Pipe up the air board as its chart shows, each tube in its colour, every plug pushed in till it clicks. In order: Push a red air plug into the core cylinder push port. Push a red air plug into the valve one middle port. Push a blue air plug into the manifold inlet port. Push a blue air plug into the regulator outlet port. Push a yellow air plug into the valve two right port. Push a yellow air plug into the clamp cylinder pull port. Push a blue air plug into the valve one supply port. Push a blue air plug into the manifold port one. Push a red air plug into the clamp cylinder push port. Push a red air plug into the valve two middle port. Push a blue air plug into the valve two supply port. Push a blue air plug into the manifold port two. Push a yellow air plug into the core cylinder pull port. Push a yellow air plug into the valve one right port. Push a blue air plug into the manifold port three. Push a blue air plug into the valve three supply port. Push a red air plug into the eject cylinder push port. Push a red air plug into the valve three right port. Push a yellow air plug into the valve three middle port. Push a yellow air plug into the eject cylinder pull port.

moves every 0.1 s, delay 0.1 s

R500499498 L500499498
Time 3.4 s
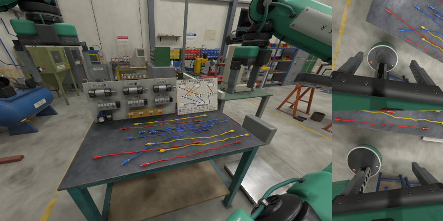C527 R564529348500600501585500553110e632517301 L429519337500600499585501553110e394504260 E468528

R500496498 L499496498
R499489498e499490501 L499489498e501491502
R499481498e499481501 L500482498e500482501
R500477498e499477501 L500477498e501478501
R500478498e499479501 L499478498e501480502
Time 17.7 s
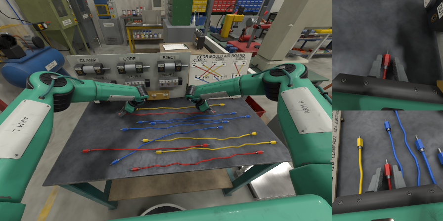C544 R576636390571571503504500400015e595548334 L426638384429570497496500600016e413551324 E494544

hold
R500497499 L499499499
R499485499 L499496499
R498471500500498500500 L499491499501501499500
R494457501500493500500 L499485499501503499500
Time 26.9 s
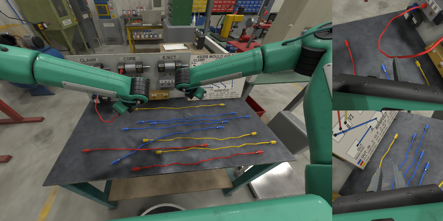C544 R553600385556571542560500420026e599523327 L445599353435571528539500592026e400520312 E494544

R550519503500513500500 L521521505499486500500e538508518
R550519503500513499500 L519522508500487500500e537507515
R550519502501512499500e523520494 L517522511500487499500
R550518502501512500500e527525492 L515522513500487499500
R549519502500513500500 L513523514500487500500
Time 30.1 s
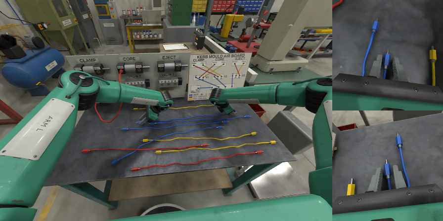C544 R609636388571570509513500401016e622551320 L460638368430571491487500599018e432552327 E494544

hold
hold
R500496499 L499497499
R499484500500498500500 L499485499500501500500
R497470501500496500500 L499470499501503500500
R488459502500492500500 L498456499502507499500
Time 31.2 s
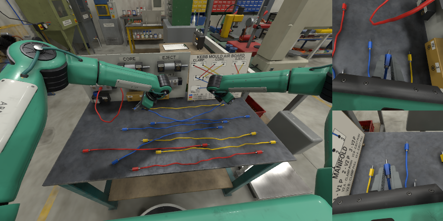C544 R592611391566571527537500407015e619536320 L459605369434574513512494599015e418524320 E494544

R445486505500486500500 L484447502503514497500
R444489505500486500500 L479450503504515497500e467469476
R443492504500486500500 L472454505504515498500
R443495504500486500500 L466458507503514497500
R443497504500486500500 L460465509503514497500
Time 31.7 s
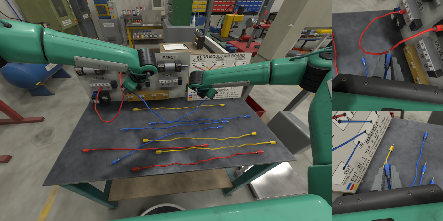C544 R562606394557570543561500421015e604533328 L447578371445576535539487591015e398509306 E494544

R443498505500486500500 L455472511504515498500
R443499504500486500500e465500513 L452479511504515498500
R443501503500485501500e463500512 L450486511504514497500
R443501503500485501500 L450495512504514497500
R443502503501486501500 L450503512504515498500e458522468
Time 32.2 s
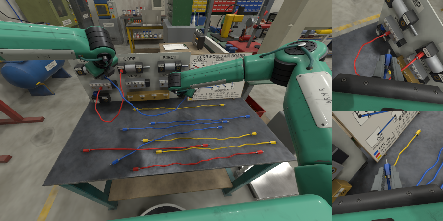C544 R530606397543571556580499440015e585533335 L422567378461575553562478576015e371513287 E494544

R444504503501486501500 L452512511503515498500e461526469
R444506503500486500500 L455520510503515497500e465530471
R444508503500486500500 L459528509504515497500e470532473
R445510502500486501500 L463533508504514497500
R446512502500485501500 L468538507504514498500
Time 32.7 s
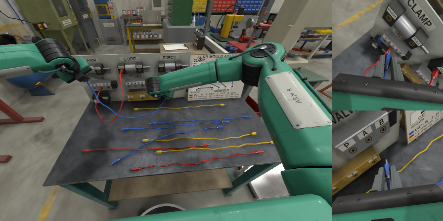C544 R499609399527571566593499463015e565537338 L397578384482573566579471554015e353528270 E494544

R447516502500485501500 L475541507504515498500
R449520501501486501500 L485546508504515497500
R450523500501486500500 L494549509504515497500e496521501
R449522500500485500500 L506550509503515498500e502518512
R449519499500486501500 L516549509503514497500e505517517
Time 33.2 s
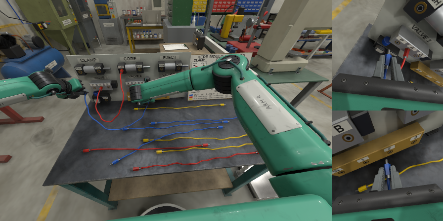C544 R469620400508570570599499489015e546547338 L387604389506569572589464527015e348542267 E494544

R449513497500486501500 L523546508503512497500e508515521
R451508496500487501500 L527540507503510498500
R461502496501492501500 L525531506502506499500
R472499496501496500500 L519522504
R486498498 L512511501
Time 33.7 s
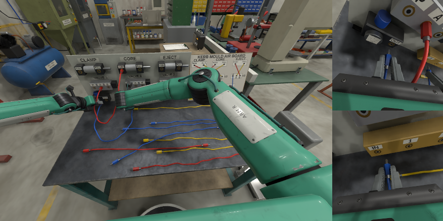C544 R444626399493570571600500510015e530554334 L399626393521565573591460509015e352551276 E494544

R496498498
L502499498
hold
R502499500
hold
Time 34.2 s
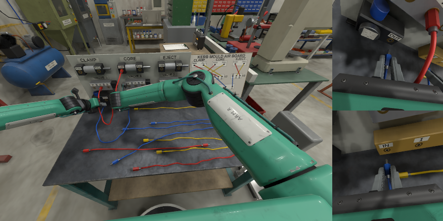C544 R441625398493570571599500510015e529554334 L401628393521565573591459509015e352552277 E494544

R502499500
R504499500 L503498499
hold
L502499499
hold
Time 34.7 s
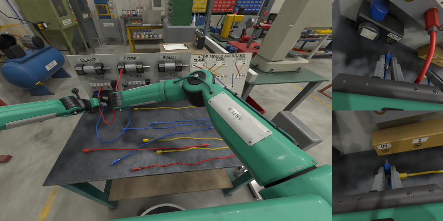C544 R442626399493570571599500510015e529554334 L401628393521565573591459509015e352552277 E494544

hold
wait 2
R502498507 L500498508
R502497515 L499498516
R501498514 L499499514
R501499509 L499499509
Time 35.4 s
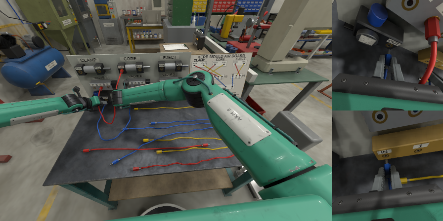C544 R442625404493571571599500510015e528555334 L400628398522565573591459509015e355550281 E494544

R500498506 L500498506
R500498506 L501498506e506500509
R500499509 L501499508e506503509
R501499511 L500498512e507503510
R500499511 L500498512500500500500e507503510
